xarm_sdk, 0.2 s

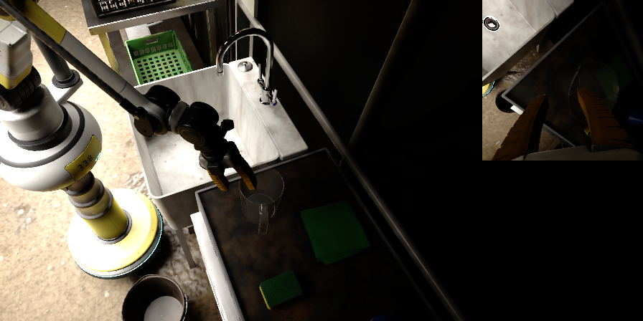R 679 45 526, 33 8 -94, 91 22 34, 61. Camera 866 -381 1342, -22 51 -83, 92 40 0
arm.set_servo_cartesian([679.2, 45.2, 525.7, 160.1, 0.0, 103.4])
arm.set_gripper_position(469)

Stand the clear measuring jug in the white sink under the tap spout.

arm.set_servo_cartesian([683.3, 45.9, 498.7, 160.0, -0.1, 103.4])
arm.set_gripper_position(465)
